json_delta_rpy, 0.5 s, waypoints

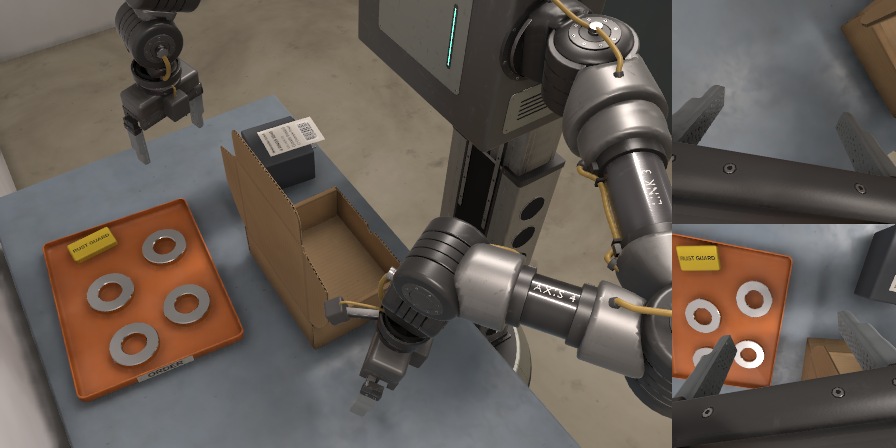R 507 -138 1099, 2 -13 -99, -95 -30 3, 100. L 418 329 992, 17 -20 -97, -77 -64 0, 110. Base. Camera 675 690 1805, -32 -57 -76, -86 51 -2

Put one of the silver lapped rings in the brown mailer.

{"right": {"position": {"x": 22.2, "y": -52.3, "z": -64.3}, "rotation": {"roll": -3.6, "pitch": -1.4, "yaw": -34.5}, "grip": 0.88}, "left": {"position": {"x": 0.0, "y": -0.1, "z": -0.2}}}
